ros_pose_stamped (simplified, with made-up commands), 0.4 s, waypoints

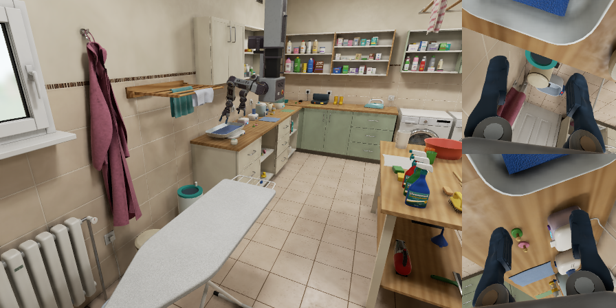R 418 -200 1056, 24 -30 -92, 97 8 23, 58. L 417 220 1056, 24 30 -92, -97 7 -23, 57. Base. Camera -872 2461 1664, 44 -83 -35, -88 -47 -1
right_pose: {position: {x: 0.4184, y: -0.1999, z: 1.0559}, orientation: {x: 0.678, y: 0.709, z: -0.022, w: 0.194}}
right_gripper: {position: 0.0578}
left_pose: {position: {x: 0.4169, y: 0.2201, z: 1.0565}, orientation: {x: -0.682, y: 0.704, z: 0.026, w: 0.196}}
left_gripper: {position: 0.0572}
base: {forward: 0.0000, left: 0.0000, turn_left: 0.000}

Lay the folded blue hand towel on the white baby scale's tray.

right_pose: {position: {x: 0.4181, y: -0.1994, z: 1.0576}, orientation: {x: 0.678, y: 0.709, z: -0.022, w: 0.194}}
left_pose: {position: {x: 0.4165, y: 0.2210, z: 1.0565}, orientation: {x: -0.682, y: 0.705, z: 0.026, w: 0.196}}
